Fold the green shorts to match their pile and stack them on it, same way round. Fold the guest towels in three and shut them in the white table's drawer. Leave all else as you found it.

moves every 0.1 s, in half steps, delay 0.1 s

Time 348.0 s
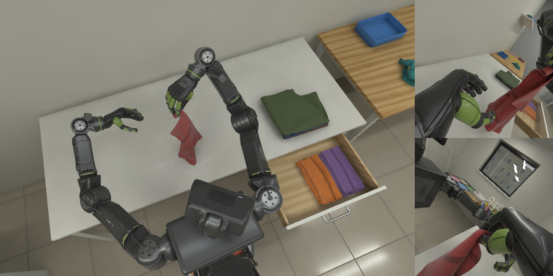C565 R474706372473591467443458429000t514550620i523557626m503557625r487551621l472553609e537724370 L424739378588541474471500404047t515484625i521423626m504422625r487422621l472419610e390747299

hold
hold
hold
hold
hold
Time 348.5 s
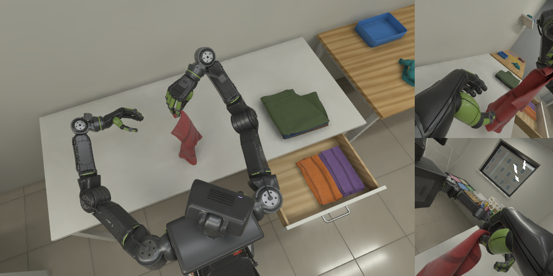C565 R474706372473591467443458429000t514550620i523557626m503557625r487551621l472553609e537724370 L424739378588541474471500404047t515484625i521423626m504422625r487422621l472419610e390747299

hold
hold
hold
hold
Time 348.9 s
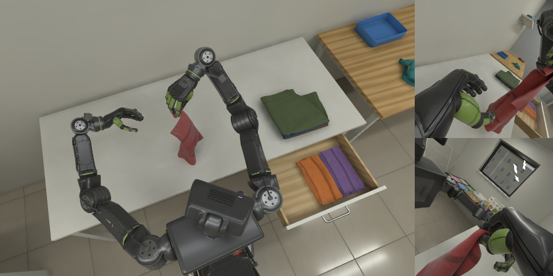C565 R474706372473591467443458429000t514550620i523557626m503557625r487551621l472553609e537724370 L424739378588541474471500404047t515484625i521423626m504422625r487422621l472419610e390747299

hold
hold
hold
hold
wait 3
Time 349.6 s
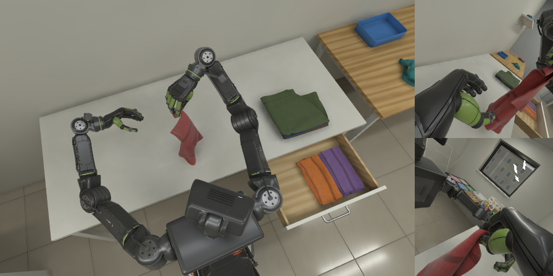C565 R474706372473591467443458429000t514550620i523557626m503557625r487551621l472553609e537724370 L424739378588541474471500404047t515484625i521423626m504422625r487422621l472419610e390747299

hold
hold
hold
hold
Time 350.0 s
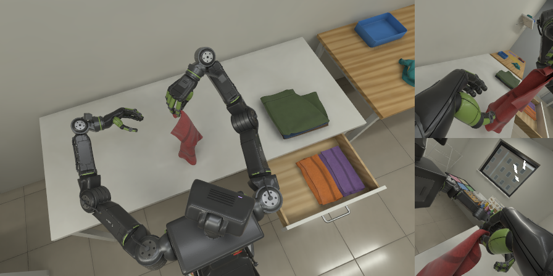C565 R474706372473591467443458429000t514550620i523557626m503557625r487551621l472553609e537724370 L424739378588541474471500404047t515484625i521423626m504422625r487422621l472419610e390747299

hold
hold
hold
hold
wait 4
